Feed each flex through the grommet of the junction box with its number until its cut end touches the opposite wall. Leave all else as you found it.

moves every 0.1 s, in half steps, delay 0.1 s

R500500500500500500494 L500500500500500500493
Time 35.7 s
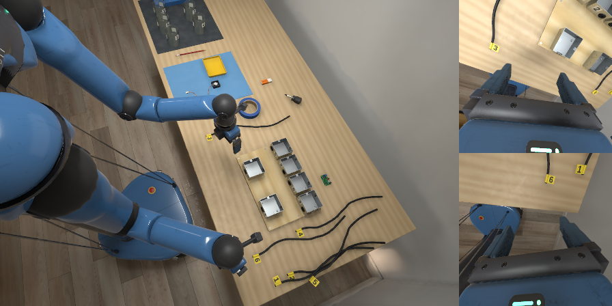C565 R513714262509600500562494422094e435681286 L512713365511599499560492420094e427672376

R507498502501500498500 L503498503501500498500
R516494506503502495488 L507492509503502495486
R533488514504504493500 L511486518506502492500
R551484521507504488482 L518482526511504487492
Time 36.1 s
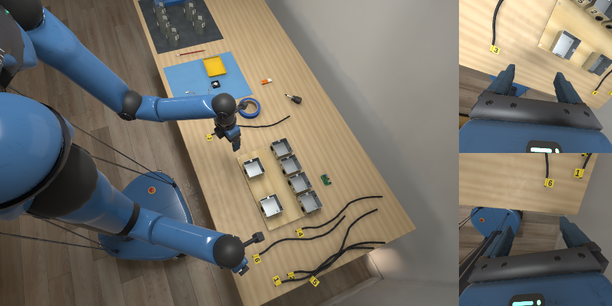C565 R517713264512599501560494421082e437681285 L513712367515599501559492419080e427672376

R573478530512506482500 L527476536513506480500
R591470537514508477493 L533468545516508475493
R600466541516510475500 L537464550519508472500
R607464541517510472494 L537460552521508471493
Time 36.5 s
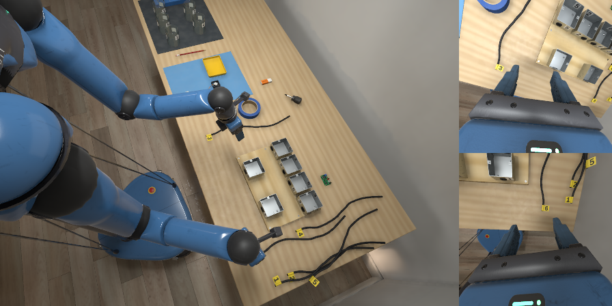C565 R536707271528596510554493416069e447680283 L520705376533594511553492415065e425674377

R607464543517510472500 L538458554521508469500
R607462543517510472494 L540458553521508469493
R609462542517510472500 L540460553521508469500
R609460542517510470494 L538458554521508469497
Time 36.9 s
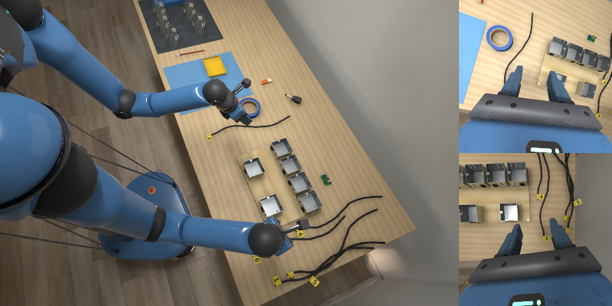C565 R560699281547586519546493412057e459679282 L529696388554581522545494411051e422675379

R607460541517510470500 L537458550519508472500
R607460541517510472497 L536458548519508472500
R607462541517510472500 L531462543518508474500
R604462538517510472500 L525470537514506477500
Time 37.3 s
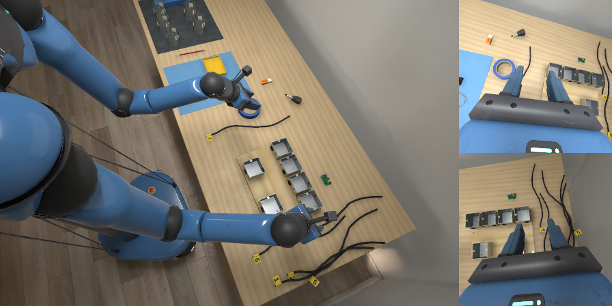C565 R584691290565572524538496408048e470675282 L537687399571565528539498408048e419676381

R590464533516510475500 L518478526510504483500
R574470527511508478500 L511486516508502490500
R553478521508506483500 L507492509505502495500
R534486511506504490500
